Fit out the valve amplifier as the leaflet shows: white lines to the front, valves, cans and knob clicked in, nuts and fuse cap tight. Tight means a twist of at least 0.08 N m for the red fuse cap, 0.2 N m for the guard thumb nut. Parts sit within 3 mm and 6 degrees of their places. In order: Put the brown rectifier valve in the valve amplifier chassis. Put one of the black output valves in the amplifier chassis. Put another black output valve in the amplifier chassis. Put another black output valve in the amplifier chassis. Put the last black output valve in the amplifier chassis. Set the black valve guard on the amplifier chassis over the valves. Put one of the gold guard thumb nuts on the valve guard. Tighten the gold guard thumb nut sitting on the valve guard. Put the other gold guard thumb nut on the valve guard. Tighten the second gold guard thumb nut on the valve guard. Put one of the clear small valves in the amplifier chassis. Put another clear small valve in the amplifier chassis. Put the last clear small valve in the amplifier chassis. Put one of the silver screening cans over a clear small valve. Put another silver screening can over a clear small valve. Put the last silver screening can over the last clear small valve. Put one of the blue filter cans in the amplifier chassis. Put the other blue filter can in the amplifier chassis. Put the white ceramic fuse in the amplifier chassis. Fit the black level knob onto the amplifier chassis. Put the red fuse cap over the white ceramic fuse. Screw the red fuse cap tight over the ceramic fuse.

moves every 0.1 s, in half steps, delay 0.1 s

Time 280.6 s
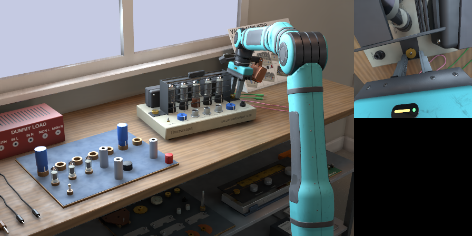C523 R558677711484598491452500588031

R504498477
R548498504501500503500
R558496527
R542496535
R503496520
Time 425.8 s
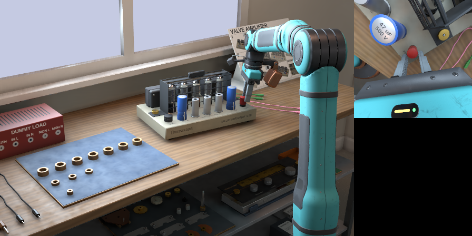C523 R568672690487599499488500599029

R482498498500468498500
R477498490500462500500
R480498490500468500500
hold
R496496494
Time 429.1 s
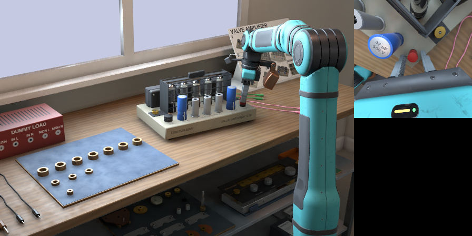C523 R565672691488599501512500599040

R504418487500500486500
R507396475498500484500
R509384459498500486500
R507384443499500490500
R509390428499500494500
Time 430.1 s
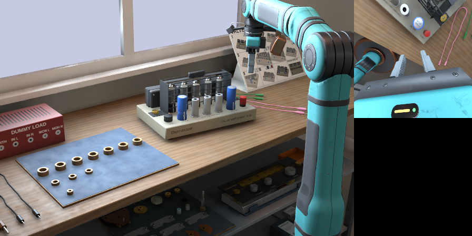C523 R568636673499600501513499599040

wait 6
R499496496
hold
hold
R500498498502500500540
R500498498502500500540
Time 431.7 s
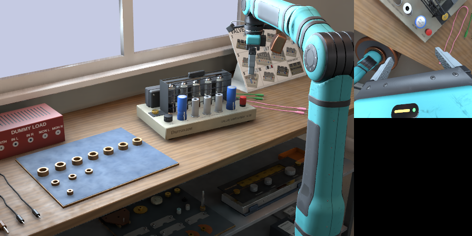C523 R568635671500600500513500599110

hold
hold
hold
hold
hold
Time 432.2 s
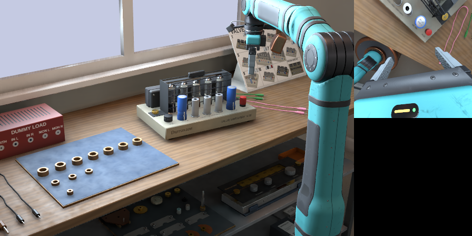C523 R568635671500600500513500599110

hold
hold
hold
hold
hold
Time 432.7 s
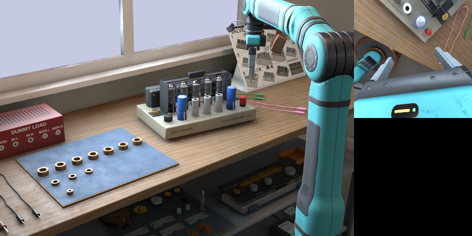C523 R568635671500600500513500599110

done
